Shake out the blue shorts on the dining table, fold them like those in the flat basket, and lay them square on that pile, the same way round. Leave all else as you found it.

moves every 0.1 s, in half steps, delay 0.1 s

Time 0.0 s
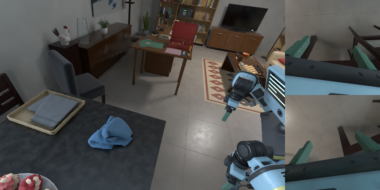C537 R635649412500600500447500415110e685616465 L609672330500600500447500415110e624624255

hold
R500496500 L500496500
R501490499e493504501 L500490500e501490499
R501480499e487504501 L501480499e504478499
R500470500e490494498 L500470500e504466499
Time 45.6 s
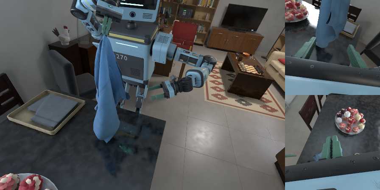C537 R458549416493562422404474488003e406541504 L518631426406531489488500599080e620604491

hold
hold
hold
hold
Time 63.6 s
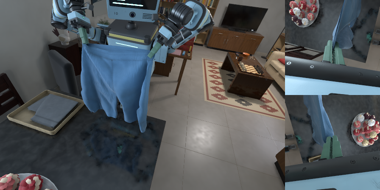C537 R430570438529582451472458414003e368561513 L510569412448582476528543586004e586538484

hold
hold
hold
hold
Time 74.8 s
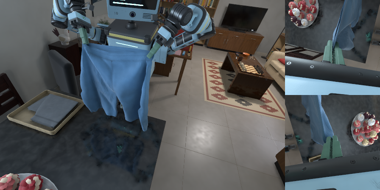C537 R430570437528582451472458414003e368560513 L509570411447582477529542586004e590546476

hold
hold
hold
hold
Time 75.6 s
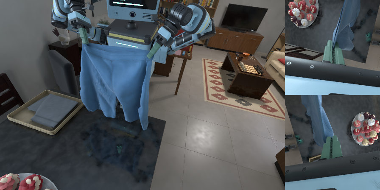C537 R430570437528582451472458414003e368560513 L509570411447582477529542586004e590546476

hold
hold
hold
hold
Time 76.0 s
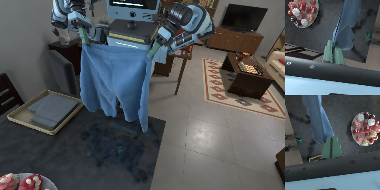C537 R430570437528582451472458414003e368560513 L509570411447582477529542586004e590546476

hold
hold
hold
hold
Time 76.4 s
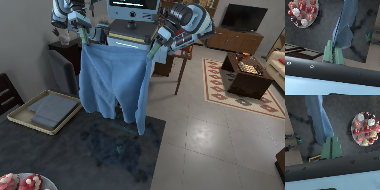C537 R430570437528582451472458414003e368560513 L509570411447582477529542586004e590546476

hold
hold
hold
hold
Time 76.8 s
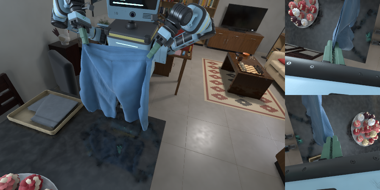C537 R430570437528582451472458414003e368560513 L509570411447582477529542586004e590546476

hold
hold
hold
hold
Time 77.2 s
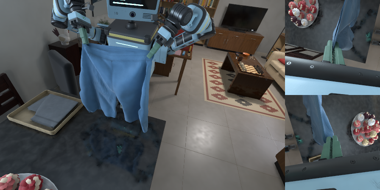C537 R430570437528582451472458414003e368560513 L509570411447582477529542586004e590546476

hold
hold
hold
hold
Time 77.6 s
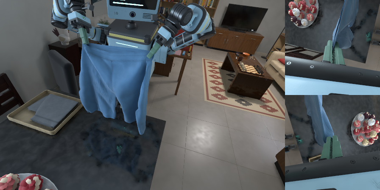C537 R430570437528582451472458414003e368560513 L509570411447582477529542586004e590546476

hold
hold
hold
hold
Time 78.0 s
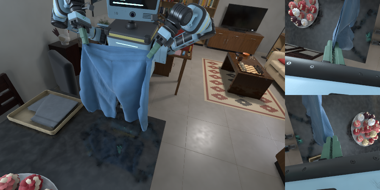C537 R430570437528582451472458414003e368560513 L509570411447582477529542586004e590546476

hold
hold
R482510457488502508500 L484510457484496498500
R467522413475504518500 L466520414469492499500
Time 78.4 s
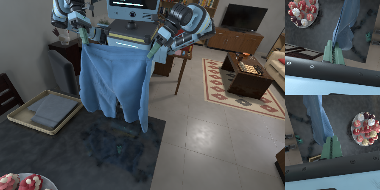C537 R430570436528582449472457414003e368560513 L509570410448582476528543586004e590546476

R460530393472506520500 L459528395467492500500
R460526393472508520500 L461526394466494502500
R461526397470508520500 L462526396466492502500
R461524400470508520500 L465524398466492502500e455510460
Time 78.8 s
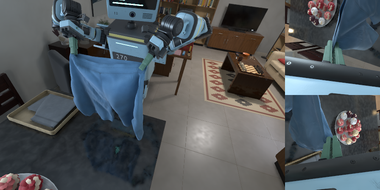C537 R421576414513574434476437426003e371564508 L500576388450573454524563574004e582545470

R459524398471508519500 L462524398465492503500e459526453
R459526395470508517500 L462526396465490503500e461542446
R461528394468510519500 L464528394466490505500e456548445
R462524398470510517500 L464526397466490505500e452552446
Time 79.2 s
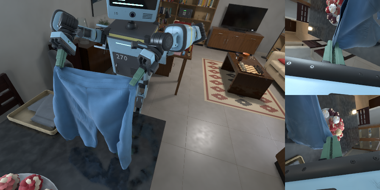C537 R413582391500559419481421442003e375569501 L492582366452558434519580557004e572550460

R466520411471508516500 L468520407469490505500e452552452
R469520420474508513500 L470518418472490505500
R478526444481508509500 L482526446480492502500
R496540498497504503500 L500542497497496500500e518552481
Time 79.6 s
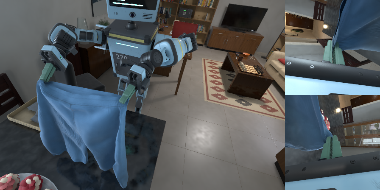C537 R406587372490542410487410459003e383576493 L485587347455542421514590540004e561561449

R513556543510500499500 L516556540509498497500e548542493
R519560559514500495500 L522558556513500496500
R518562560517502495500 L521560560517500495500
R517564556517500495500e473506518 L518566557519500494500
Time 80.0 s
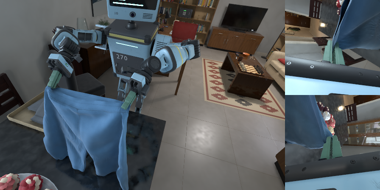C537 R408599381490548413485413453003e379580495 L488599355457548424515587546004e567568448

R517566553517500495500e475504518 L518566554517500495500
R518564554517500495500 L519566556517500495500
R518564557517500495500 L521564557516500493500
R517564559517500495500 L521562557516500493500
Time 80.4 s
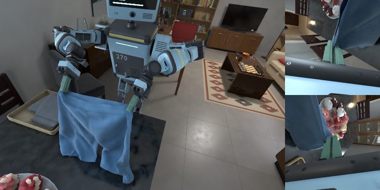C537 R412614393492559420482420443003e373581499 L491614367459559431519580557004e574569450

R518564557517500495500 L518562557517500495500e524516505
R518562554516500496500 L518564554514500495500e524510508
R518564554513500496500 L518566554513500496500
R517560556513502496500 L519560556513500496500
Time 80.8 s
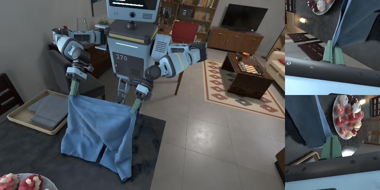C537 R416628406494569427479428434003e368586501 L496628380462568438522572566004e580571452

R518562557513500496500 L519562556513500496500
R518564557513500496500 L519564556511500495500
R517564556513500496500e491518508 L519566556511498495500
R517564556513500496500e493518507 L517564556513500496500
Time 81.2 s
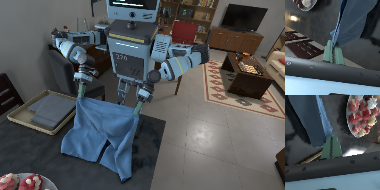C537 R420642418497575434476435428003e365591504 L500642393464575444524565572004e585574454

R518564557513500496500e493524507 L519562556513500496500
R518568557513500496500e493530504 L521566557511500495500
R518560554511500498500e496526504 L519562556510500496500
R518564557513500496500e497530503 L519566556513500496500
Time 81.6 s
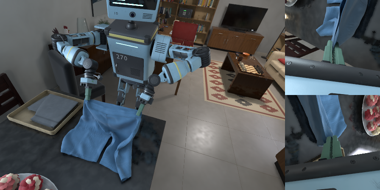C537 R424656431499581441475443422003e363596505 L504656405466581451525557578004e588579454

R519562556511500498500e498528504 L518562554513500496500e501508499
R518568557513500496500e500534503 L518566557513500496500e497508497
R517562556511500498500e498532504 L517560556510500496500e495506494
R517566559513500496500e500536503 L521566557511500495500e495516494
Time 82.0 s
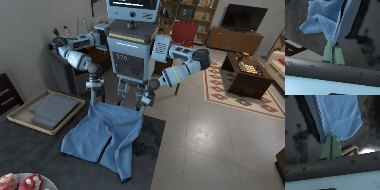C537 R429670443501586448473451417003e363603506 L508670418468586459527549583004e589583454

R518562554510500496500e501536504 L519562556510500496500e496520493
R519564556510500496500e503538506 L519564556510500496500e492518491
R517562556511500498500e505538506 L518562554510500496500e492522491
R517558553511500498500e505536506 L517558550510500496500e495528494
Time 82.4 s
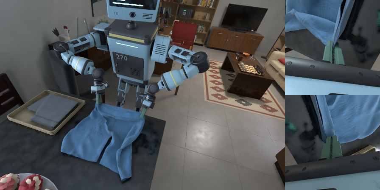C537 R433684456503589455472458414003e363611507 L512684430471589466528542586004e588586453

R515554549510500496500e505534506 L515554549509500497500e489522491
R513550543509500497500e505532506 L514550544509500497500e486518488
R512544539507500499500e506528503 L513544537509500497500
R512536533506500497500 L510536531506500497500
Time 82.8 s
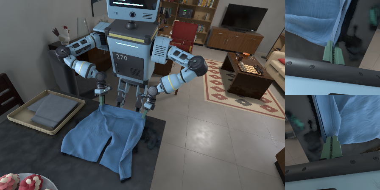C537 R436696466505592462471465411003e364619508 L515696440473592472529535589004e586592451

R510530529506500497500 L510532529506500497500
R506526524506500500500 L509526524504500499500e489510494
R505520517503500500500 L507520516504500499500e488502493
L503510509e490500495
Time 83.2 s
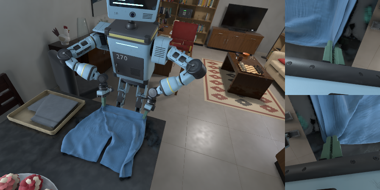C537 R438702472506593465470468410003e365624509 L517703446474593476530532590004e585596450

R500504503 Le494498497
hold
hold
hold
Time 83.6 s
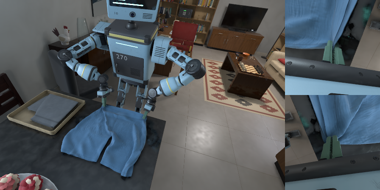C537 R438703473506593465470468410003e365625510 L517703447474594476530531590004e584596449

R499508501510498496500
R499518501516498493540
R497512500511500495540
R500504500504500499535
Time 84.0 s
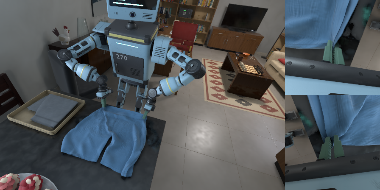C537 R438706473509595472470475408016e365625510 L517703447475594476530531590004e584596449

hold
hold
hold
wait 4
R497468500500500500526
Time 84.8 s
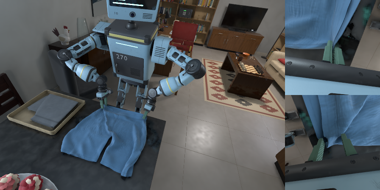C537 R438706473509596472470476408044e365624509 L517703447475594476530531590004e584596449

R497438500
R497426497e487452495
R497428494500500500540e489452494
R497426476500500497540e492450494
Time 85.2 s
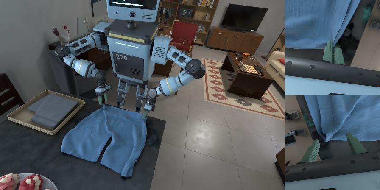C537 R437693472509596472470476408077e363618509 L517703447475594476530531590004e584596449

R497428456503500494500
R499426443503498494500
R500426445503498494500
R500424445502500493500
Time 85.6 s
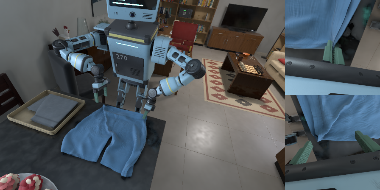C537 R437677463513596473470478407110e362607508 L517703447475594476530531590004e584596449

R499426446502500493500
R499426446502498493500
R500426445500498494500e510462488
R499426443500500494500e513462488
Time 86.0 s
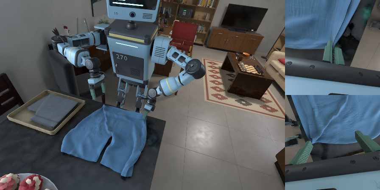C537 R437660451518595475470481407110e363599506 L517703447475594476530531590004e584596449

R499426446502500493500e515468486
R499426446502498493500e516472485
R499430446502498493500e520476484
R500424445500500494500
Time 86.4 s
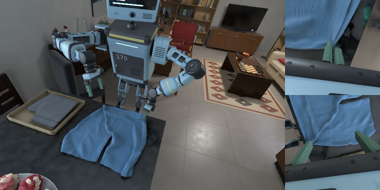C537 R436644438523594476470484406110e366592503 L517703447475594476530531590004e584596449

R499426446500500494500
R499430446502498493500
R499432449502498493500
R501458469
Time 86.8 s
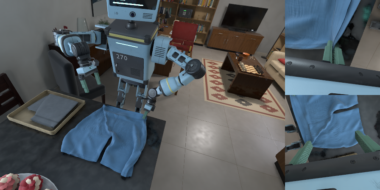C537 R436628426528593477470486406110e372586498 L517703447475594476530531590004e584596449

R500488492
hold
R497500500
hold
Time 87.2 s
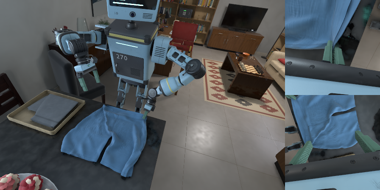C537 R436624424529593477470487406110e375585496 L517703447475594476530531590004e584596449

hold
hold
hold
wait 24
R510504488500514497460 L501508501e493500496
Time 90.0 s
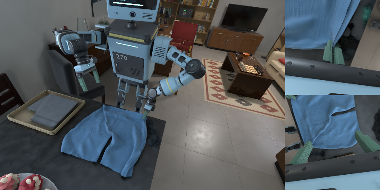C537 R436624424529593477470486406110e375585496 L517703447475594476530531590004e584596449

R519510477499526493460 L501514504499500501532e483500491
R522512474497528491460 L501512504e488500493
R521510475497530494470
R521510475499530493500 L501500501
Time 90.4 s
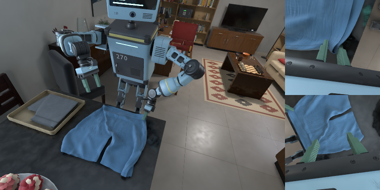C537 R440626419528591471453488413064e377585495 L518705447474593476529532590029e581596448

R522510474497530491500 L503498506
R521512472499530493500 L506496519
R521510475497530494500 L512492533500500500504e512500507
R522510477496528493500 L513486540e517496509
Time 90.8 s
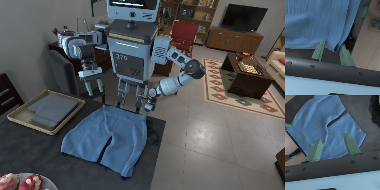C537 R444629413526590464433490426056e381586492 L519705450474593476529532590036e583597449

R521510475497528491500 L513474540503500500512
R519512474499530493500 L509450530513500496500
R519510474499530493500 L502426514520500492510
R519508474497530491500 L497416503524500488500e445366497
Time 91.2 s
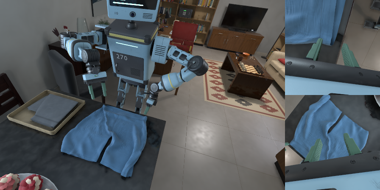C537 R449631408522588457418493443056e386586489 L521696458476595481530526592057e586591451

R519510477496528493500 L493416498526500484500e407350500
R515508481497524494500 L492428494522498485500e401366508
R512506483499518496500 L492444491514498489500e430406519
R512508486499516496500 L495454491512500489500e467440520
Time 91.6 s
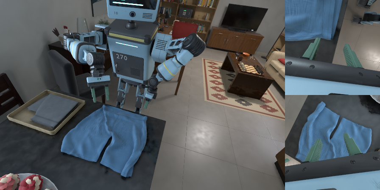C537 R452633403518586452408497461056e392586487 L520680457485599497531507595060e571563452

R513508485499518496500e520498492 L495448491513500488500e499462523
R515506481499524496500 L490434490514500489500e529480525
R519504477497528494500 L490436493513500491500e539490521
R521516478499528493500 L497468500e521504508
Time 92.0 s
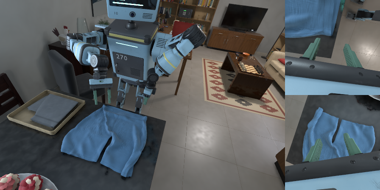C537 R455634399513585449403500476056e397586484 L518667455493600506531496595060e570553457

R519510477497528491500 L499492499503500497500
R518510475499530493500
R518512475499530493500
R521510478496530493500
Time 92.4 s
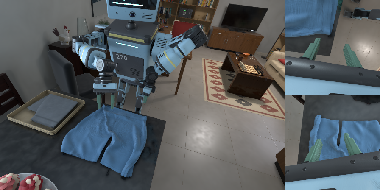C537 R460637393506584446400506498056e406588482 L518665454496600508531493595060e572553458

R521512478496530493500
R519512477499530493500
R515510481500524494500
R507504490499512499500
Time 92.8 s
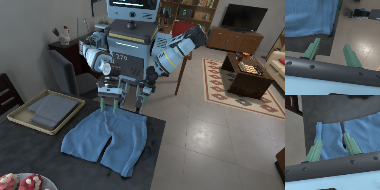C537 R464639388498583445403511521056e418590480 L518665455496600508531493595060e572553458

R501500499499504499500
hold
hold
hold
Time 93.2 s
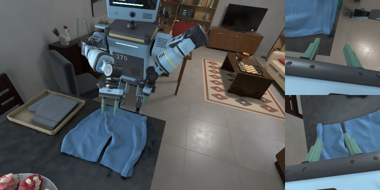C537 R464640388497583444404513524056e421591480 L518665455496600508531493595060e572553458

L504498499500498500500
L509496495499496499500
L514494492499492499500
L522492488496486498500
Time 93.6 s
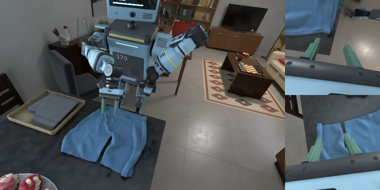C537 R465640388497583444404513524056e421591480 L519664454496600508529494596060e573553458

L527490485496484498500
L532488484497480497500e532498519
L537486481496476496500e537500522
L544486483494472497500
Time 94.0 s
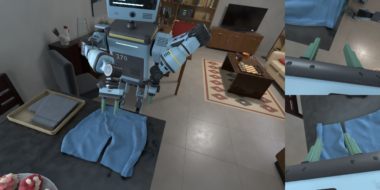C537 R465640388497583444404513524056e420591480 L526662451497600505515496599060e579552462

L549486485494470497500
L550486486494468497500e544500535
L551486487496464498500e550506538
L553488492497462500500e552510541
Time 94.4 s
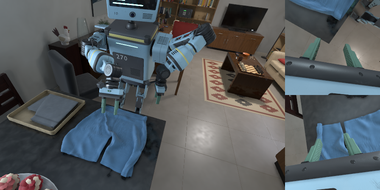C537 R465640388497583444404513524056e420591479 L536659447498600500491500600060e588552469

L553488495497460500500e554514543
L549494503499458501500e555522544
L544498506500458503500e552528544
L539504510501458504500e550536541
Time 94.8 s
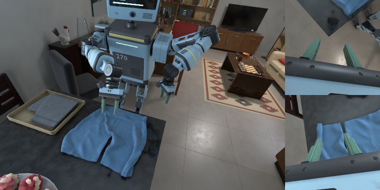C537 R465640388497583444404513524056e421591480 L547657447497600498460501592060e601555479

L532506514503458506500e548544540
L524510516505460506500e547550535
L514516520507460507500e542560530
L504518521508462509500e539564527
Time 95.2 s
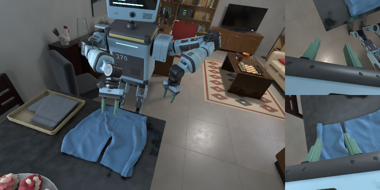C537 R465640388497583444404513524056e420591479 L553659450492600500434495575060e612565488

L495520521508466509500e532568519
L484522521511468509500e527574511
L474524522511472509500e520578503
L465522522511476509500e510576496
